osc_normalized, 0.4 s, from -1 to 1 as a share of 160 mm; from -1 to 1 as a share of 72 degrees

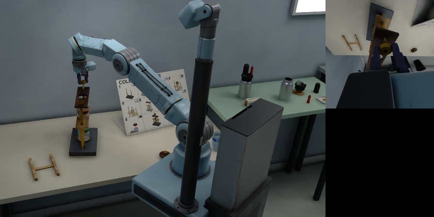R 756 -20 317, 0 -1 -100, -25 -97 2, 25. Base. Camera -628 1089 1159, 54 -69 -49, -76 -64 6

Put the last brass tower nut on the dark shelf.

[0.003, 0.002, -0.056, 0.000, 0.000, 0.000, 1.00, 0.000, 0.000, 0.000]
